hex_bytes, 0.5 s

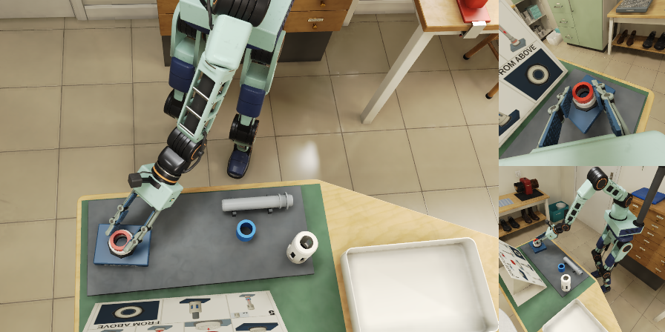R -185 1130 284, -52 60 -61, -76 0 65, 45. Camera 1216, 9 92 39, 99 -10 0

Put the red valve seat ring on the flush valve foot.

7D380181F8037F7804BD1
